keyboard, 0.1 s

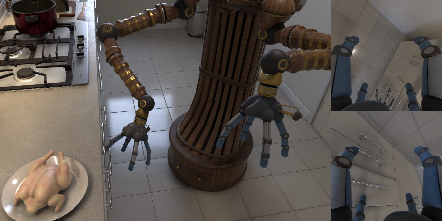R -150 1114 1007, -31 83 -47, 27 -39 -88, 195, tips 0 -110 179, 110 0 179, 0 110 179, -117 -1 176. L 310 714 701, -13 91 -40, 2 -40 -92, 195, tips 0 110 179, 110 0 179, 0 -110 179, -110 0 179. Camera 1760, 2 63 78, 100 -3 0

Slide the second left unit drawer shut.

R> a8 s2 x1 ring 2 0 0
